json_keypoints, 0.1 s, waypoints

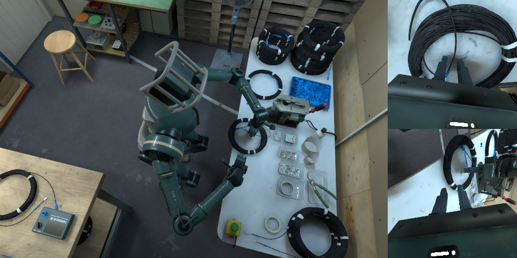R 414 -82 866, 12 74 -66, 10 66 75, 24. L 471 132 776, 1 -1 -100, -33 -94 0, 23. Base. Camera 276 -542 2053, -11 43 -90, 97 24 0
{"right": {"points": [399.7, -171.1, 945.4, 411.8, -96.7, 849.4, 416.2, -68.0, 882.3]}, "left": {"points": [469.9, 132.3, 895.5, 463.5, 111.1, 775.6, 477.9, 152.1, 775.4]}, "base": [0.0, 0.0, 0.000]}

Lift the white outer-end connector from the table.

{"right": {"points": [399.8, -170.6, 945.2, 411.9, -96.2, 849.3, 416.2, -67.4, 882.2]}, "left": {"points": [470.0, 132.2, 895.8, 467.4, 121.9, 775.9, 474.3, 141.2, 775.8]}, "base": [-0.7, -0.1, 0.000]}
